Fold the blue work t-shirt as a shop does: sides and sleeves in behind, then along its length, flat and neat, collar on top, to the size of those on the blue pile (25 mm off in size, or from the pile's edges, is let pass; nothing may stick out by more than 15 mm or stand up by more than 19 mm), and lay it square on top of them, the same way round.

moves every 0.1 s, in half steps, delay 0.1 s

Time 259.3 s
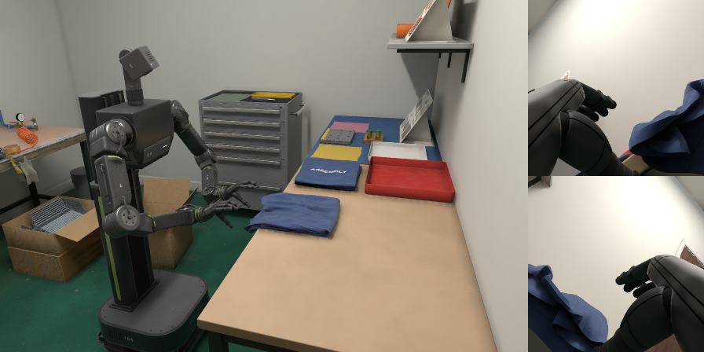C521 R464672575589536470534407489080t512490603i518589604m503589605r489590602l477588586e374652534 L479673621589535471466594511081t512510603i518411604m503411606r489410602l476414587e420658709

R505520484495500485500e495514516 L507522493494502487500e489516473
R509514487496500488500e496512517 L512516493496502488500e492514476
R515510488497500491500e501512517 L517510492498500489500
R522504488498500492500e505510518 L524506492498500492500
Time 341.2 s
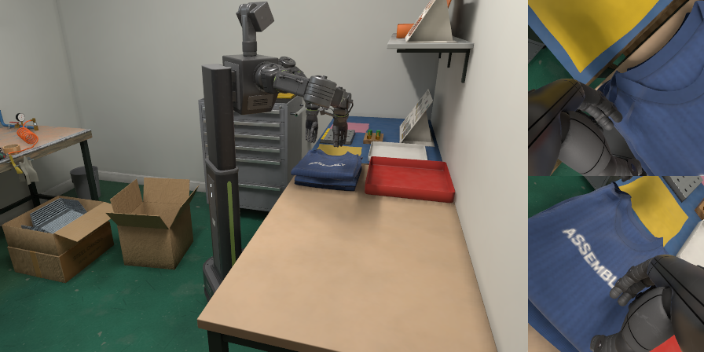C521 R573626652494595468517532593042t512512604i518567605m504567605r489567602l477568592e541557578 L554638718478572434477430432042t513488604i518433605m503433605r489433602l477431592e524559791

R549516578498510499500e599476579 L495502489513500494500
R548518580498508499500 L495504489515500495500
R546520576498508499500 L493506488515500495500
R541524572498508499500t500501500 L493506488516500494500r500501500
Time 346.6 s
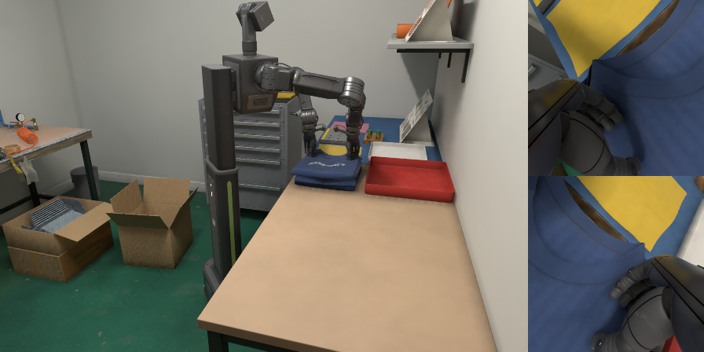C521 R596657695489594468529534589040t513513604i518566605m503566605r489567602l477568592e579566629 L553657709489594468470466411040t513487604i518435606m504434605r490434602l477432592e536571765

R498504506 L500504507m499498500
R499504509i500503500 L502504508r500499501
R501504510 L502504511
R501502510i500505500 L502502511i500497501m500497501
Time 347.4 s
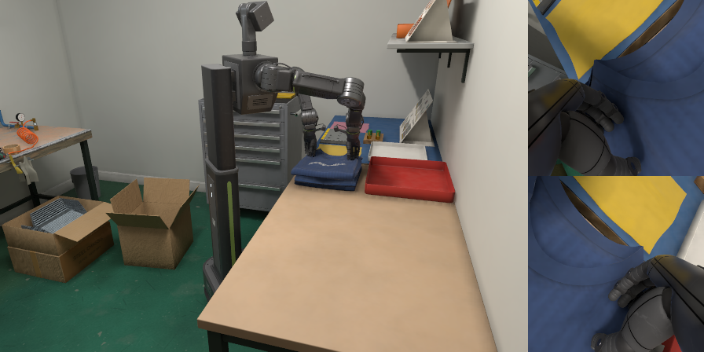C521 R597658697489594468529534589038t513513604i517563605m503565605r489566602l477568592e579567631 L553658711489594468470466411038t513487604i518436605m503436605r490434602l477432592e535570766

R501502510i500507500 L502502511m500496501
R499502509i501507500m500504500 Lm500496501
Ri501508500r500500501 L500502507i500495500
Lm500495501
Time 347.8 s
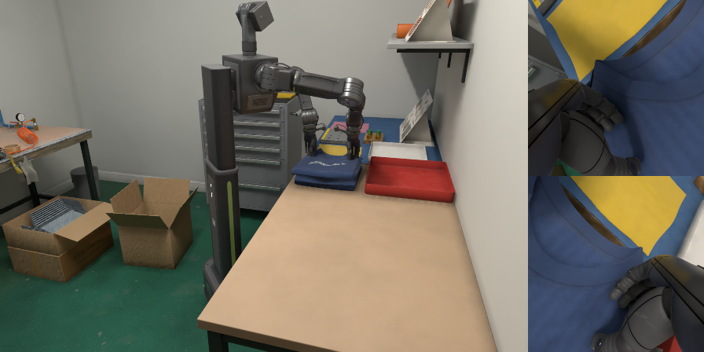C521 R597658698489594468530534589039t513513604i517565605m503565605r489566601l477567592e579567632 L554658712489594468470466411039t513487604i517435606m503435605r490434602l477432592e535570767

Li500494500
Ri500507501
Lr499498500
hold
Rm500503501 Li501495500m501495501r500498499
Lr500499499
hold
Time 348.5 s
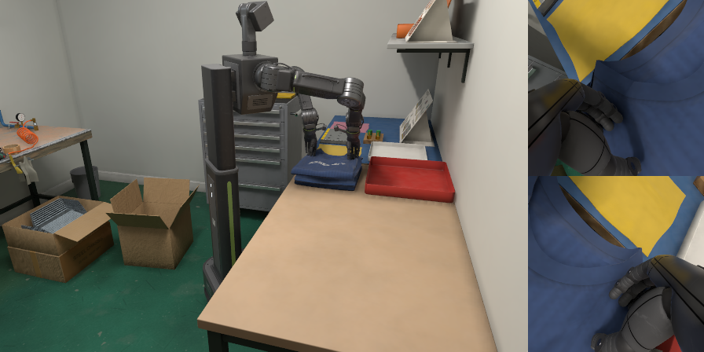C521 R597658698489594468530534589040t513513604i518566605m503566605r489566602l477567592e579567632 L554658712489594468470466411040t513487604i518434606m504434605r489433602l477432592e535570767

hold
Lm500495501
Lr500500501
Rm501503501
Li500496499
Lm499495501
hold
Li500497500
Rm500503501 Li500498501
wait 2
Li500498501m500495501
hold
Lr501500500
Rm499503501 Li500498500
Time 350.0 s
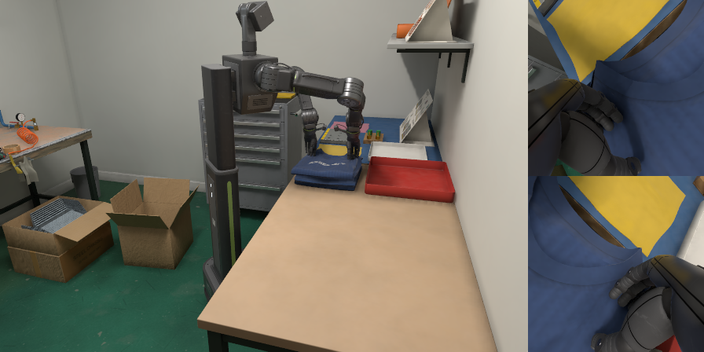C521 R597658698489594468530534589040t513513604i518566605m504566605r489566602l477567592e579567632 L554658712489594468470466411040t513487604i518434606m503434605r490434602l477432592e535570767

L498504503
R498502503 L499504504
R500504507 L500504507
R501504510 L501504510r499500500
R502504511m500503500 L501504513
R502504511i501507500 L502504516
R502504511 L503504514
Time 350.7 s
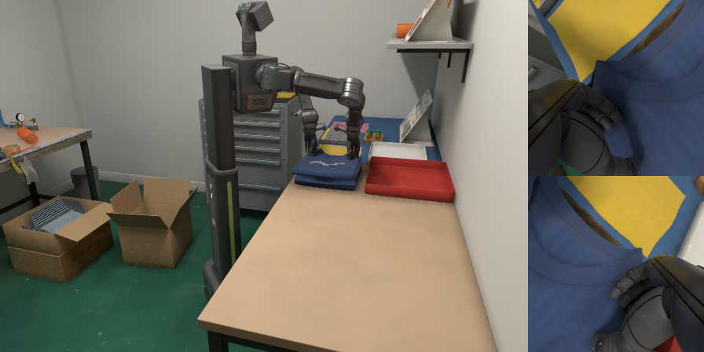C521 R598658699489594468530534589040t513513604i517566605m503565606r489566602l477567592e579567633 L554658713490594468470466411040t513487604i518435605m503434605r490434602l477432592e535570768

R501504513498500499500 L501504513
R501502513m500503501 L501504513r500499500
hold
R500502507 Li500496500
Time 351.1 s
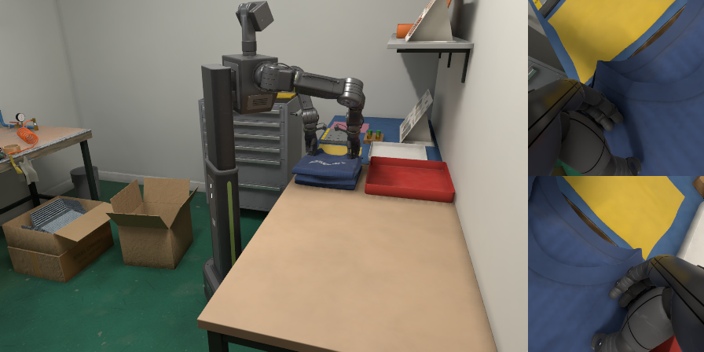C521 R598658701489594468530534589040t513513604i518565605m503566605r489566602l477567592e579568635 L555658715489594468470466411039t513487604i518435605m503435605r489434602l477432592e534570769

Ri500507500
Lm500494501r500499500
hold
Li500496500
Rm501504500
Lm501493501
Li500495500
Ri500507501
Rm500503501 Lr500498500
Li500496501m500493501
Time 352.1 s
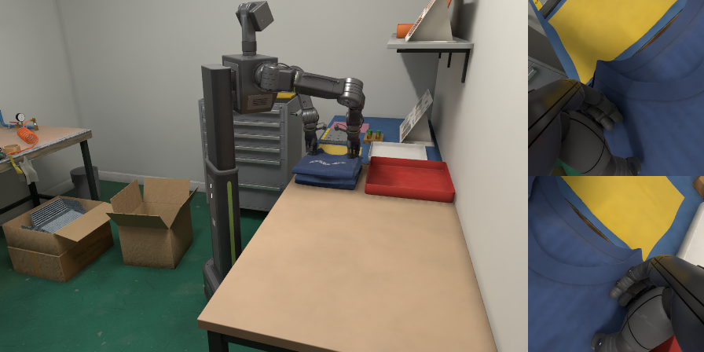C521 R598658701489594467530534589040t513513604i518566605m504566605r489566602l477567592e579568635 L555658715489594468470466411040t513487604i518434605m504434605r490434602l477432592e534570770

Rm499503501
L499504504
Rm499502501
hold
R499504502i500507500 Lr500500501
Lm499494501
Lm499494502
Rm500502501
hold
Lr500500499
Ri500508499
Li501495500m500493501
hold
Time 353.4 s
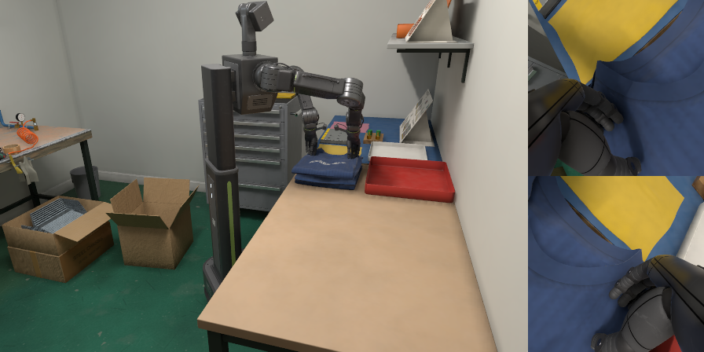C521 R598658701489594468530534589040t513513604i518566605m503566606r489566602l477567592e579568635 L555658715490594468470466411040t513487604i517435606m503435606r490434602l477432592e534570770

Ri500506500m500503500
hold
Ri500505501 Li500495500
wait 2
R495502497i500505501 L496502499
R494502491 L494502494
R492502487i500504500 L492502490
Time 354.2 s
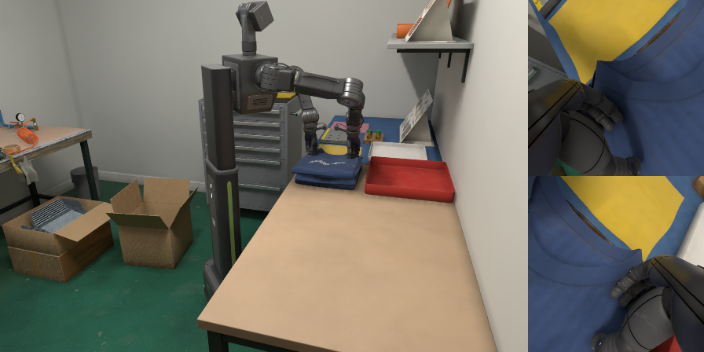C521 R598658701490594468530534589041t513513604i517567606m503566605r489566602l477567592e579568635 L555658715490594468470466411040t513487604i518434605m503434605r490434602l477432592e534570770

R490504486i501503500 L489502488
R488504485i501501500m500500501 L488504485
R488504482i501499500 L488504485i500499500
R487504480i501498500m500498500 L487504484m499498500
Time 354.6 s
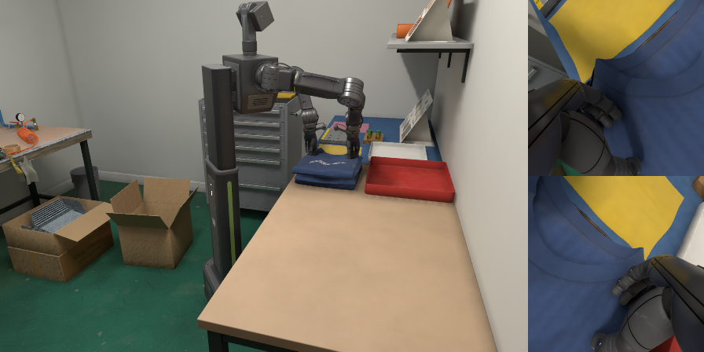C521 R598657700490594468530534589044t513513604i517571606m503569606r489566602l477568592e579567633 L554657714490594468470467411045t513487604i518430605m504429606r490434602l477432592e535570768

R487504480i501497500 L485504483i500502500m499501500
R489504481i501496500m500498500 L486506481i500503500m499502500
R488504482i500495500m500498500 L488504482i499504500m499503501
R488504482i500495500m500498500 L489504483i499504500m500503501e503502488
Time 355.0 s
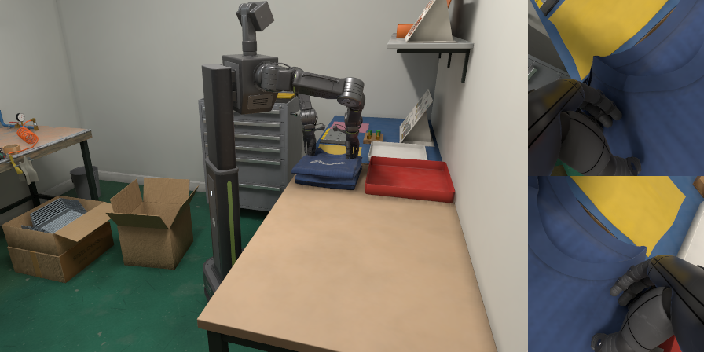C521 R596657697490594468530534589042t512513604i518569605m503567606r489566602l477567592e579567630 L552658712490594468470467411044t513487604i518431605m503430605r490434602l477432592e535571767

R488504482i500496500 L489504483i500504500m500503501
R489504483i500496500m500499500 L489504483m500503500
R489502483 L489504483i500503500
R489502483 L489502483m500502500
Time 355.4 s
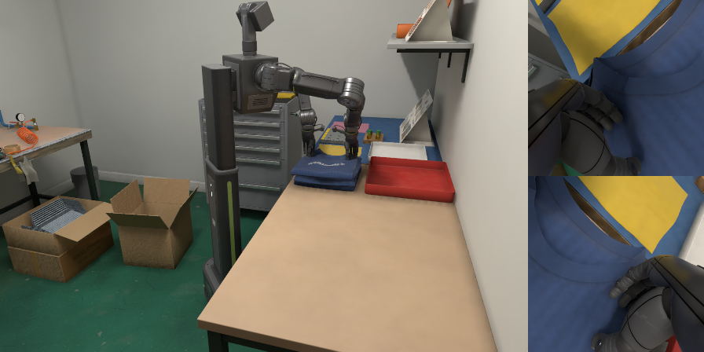C521 R595658695490594468530534589039t512513604i518566605m503565605r489566602l477567592e578566628 L551658709490594468470467411040t513487604i518434605m503434605r490434602l477432592e536571765

R490502482 L489502483e497518498
R489502483 L489502483e494526498
R489502483i499499500m500501500 L488502485r500499501e493526500
hold
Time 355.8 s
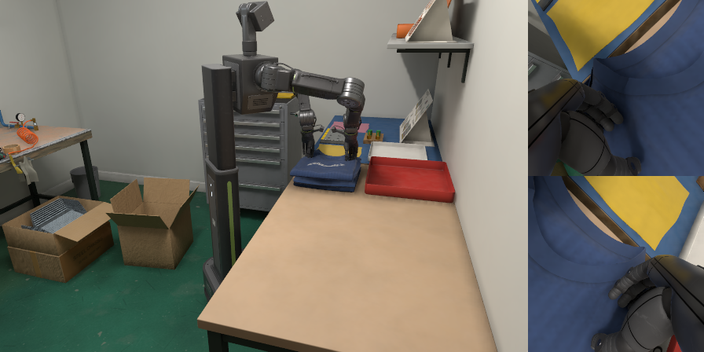C521 R594658692490594468530534589039t512513604i518565605m503565605r489566602l477567592e578566626 L550658707490594468470466411039t513487604i517435605m503435605r490434602l477432592e535573764

Li500500501
hold
Li500499500m500499500
Ri500499500
Ri501500500
hold
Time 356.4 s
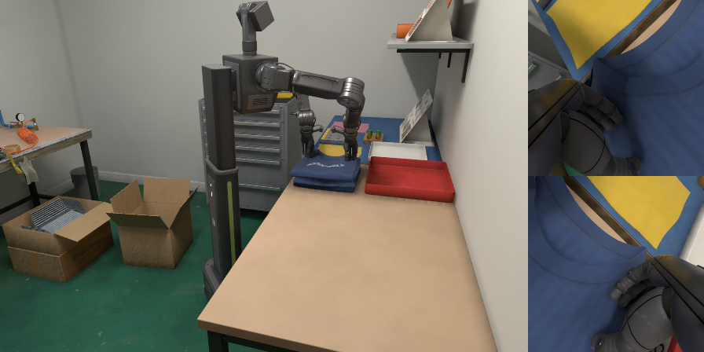C521 R593658692490594468530534589040t513513604i518565605m503566605r489566602l477567592e578566625 L549658706490594468470466411040t513487604i518435605m503434605r490433603l477432592e535575764

hold
Lr500500499
Li500499500
Lm501500501
Ri499500500 Lr499500500
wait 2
R493502496497500501500 L496502495494500501500m500499500
R493502493493500503500 L494502494492500502500e501492506
R492500490491500503500 L492500490491500503500r501500501e503488502
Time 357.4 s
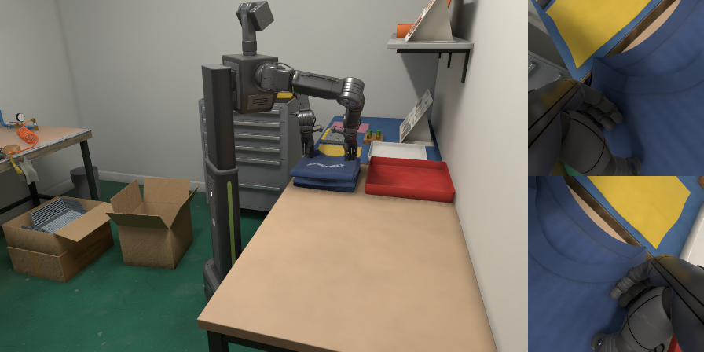C521 R593658691489594467530534589040t513513604i517566605m503566605r489566602l477567592e578566625 L549658706489594467470466411040t513487604i518434605m504434605r489434602l477432592e535575764

R491500489489500502500i501499500 L492500490491500503500e504484501
R492500487489500502500 L491502489489500505500m499501500e502492501
R492500487491500503500 L491500489489500505500
R491502489491500503500 L491500489488500504500
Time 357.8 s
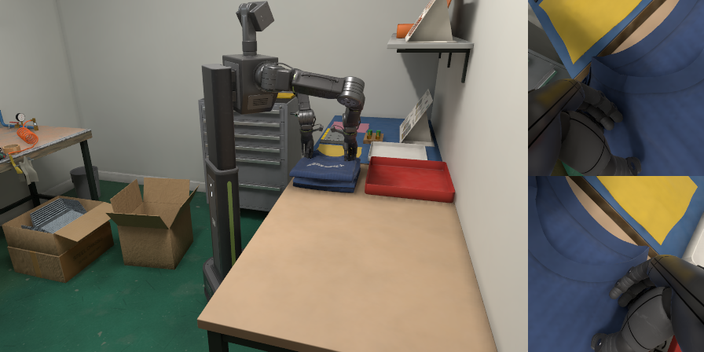C521 R592657690488592463529539587040t513513604i518566605m503566605r489566602l477567592e578565626 L548657704488592463471461413040t513487604i518434605m504434605r490434603l477432592e536572764

R491500489491502503500 L491500489489500502500i500500501
R491500489489502502500 L491502489489500502500r500500499
R491500489491500503500 L492502490491500503500
R492502490491500503500 L493502493i500501500
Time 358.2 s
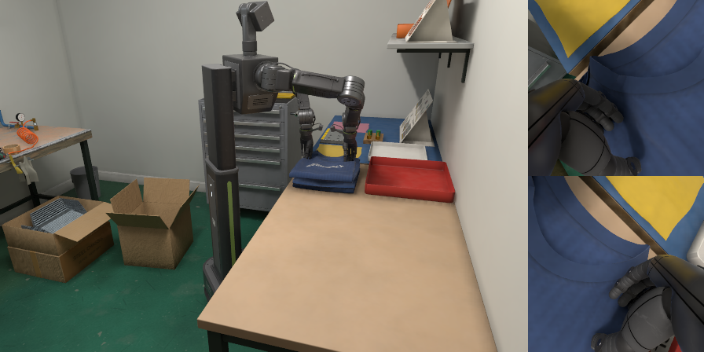C521 R591657688487590459529544585040t512513604i518566605m503566605r489566602l477567592e578565626 L547657703487590458472456415040t513487604i518434606m503435605r490434602l477432592e535572765

R494502494
hold
hold
Lm500499500
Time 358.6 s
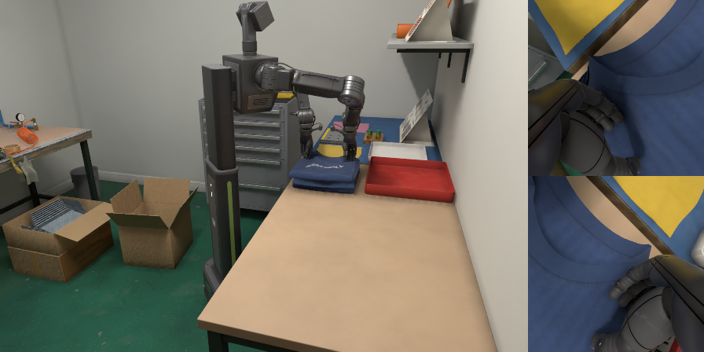C521 R591657688486589456529546584040t513513604i518566605m503566605r489566602l477567592e578565627 L547657702486589456472454416039t513487604i518435606m503435605r490434602l477432592e535573766

hold
hold
Rr500500499 Li499500499
hold
hold
Ri500500501 Li500499500
Rr500500501 Lm500499501
hold
hold
Li500499501
hold
Ri500500499
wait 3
R499502502 L501502503
R501502506500500500500e505498518 L503502507i500498500
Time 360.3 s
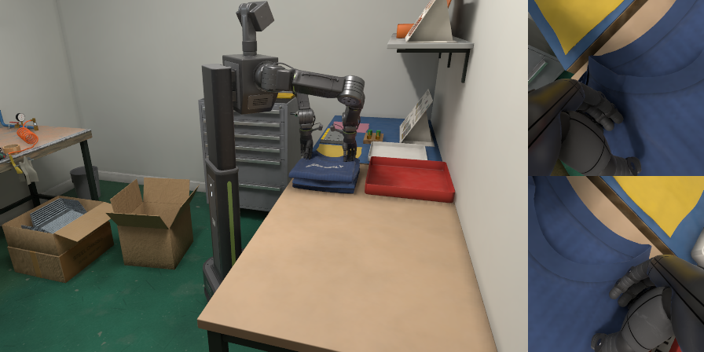C521 R591657688485589456529546584040t513513604i518566605m503566605r489566602l477567592e578565627 L547657702486589456472454416040t513487604i517435606m503434605r490434602l477432592e535573766

R503502509e506498520 L505502511
R507500512e503500517 L506502513
R507500514i500502501 L508502517i501497500m501498500
R508500517r500501499 L510502518r500499501
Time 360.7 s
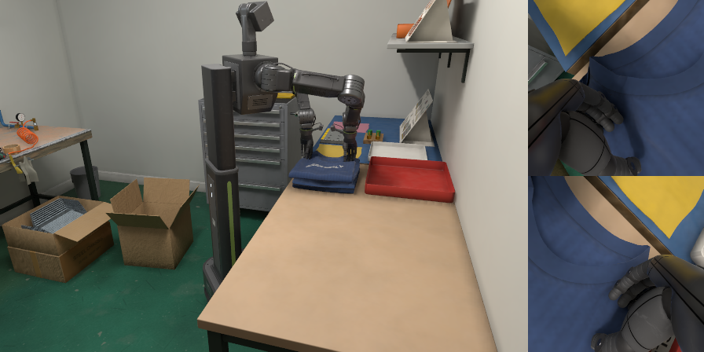C521 R591657689486589456529546584038t513513604i518564605m503564605r489566602l477567592e579564629 L548657703485589456472454416038t513487604i517436605m503436605r490434602l477432592e534573767

R508500517i499503501m500502500 L510502518i501496500m501497500
R508500517i500504500m499503500 L508500517m500496500
R507500514i500505500 L508500517i500495500
R507500514r500500501 L508500517m499495501
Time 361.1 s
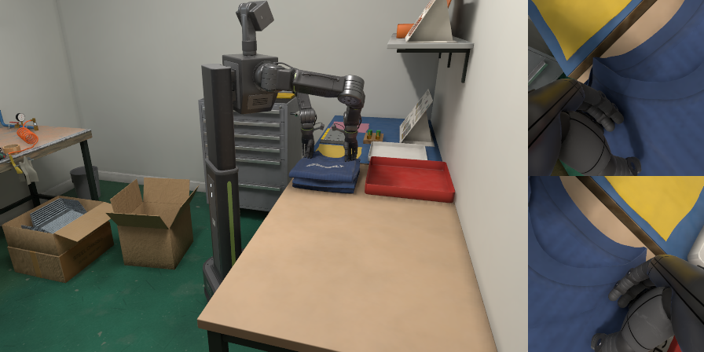C521 R593657691485589456528546584038t512513604i517563605m503565605r489566602l477567592e579565631 L549657705485589456472454416038t513487604i518436605m504436605r490434602l477432592e534572769

R507500514i500505500 L508502517
R506500516 L506502516
R506500516i500505500m500503500 L506502516
R508500517m501503501 L508502517i500496501m500496501r499499500
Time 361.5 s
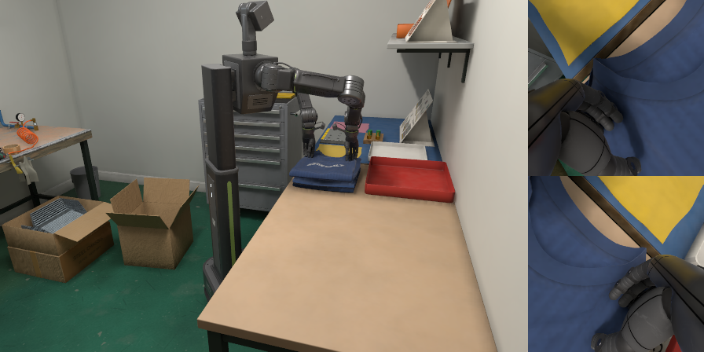C521 R594657693485589456528546584039t512513604i517565605m503565605r489566602l477567592e579565633 L551657708485589456472454416040t513487604i518434605m503435605r490434603l477432592e533572770

R508502517i500505501 L508502517
R506502516 L508502517
R504502512 Lm500496501r500500499
hold
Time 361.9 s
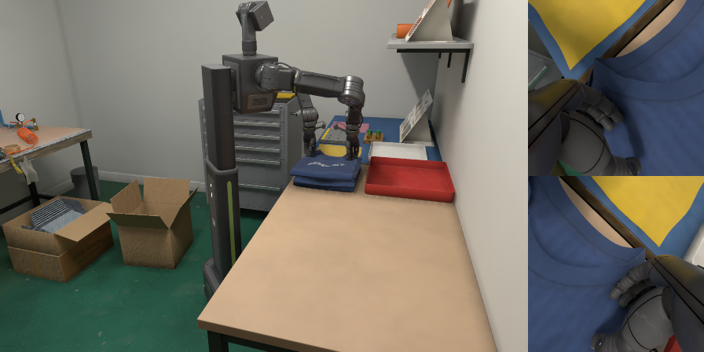C521 R596657696485589456529546584040t512513604i517565606m504566605r489566602l477567592e580566636 L552657710485589456472454416040t513487604i518434606m503434605r489433602l477432592e533571772

L501502506
hold
Ri500506500
Lm500495501
Ri501507500m500503501 Lr501500501
Li500496500
R499500502
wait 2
Ri500506500 Lr500499500
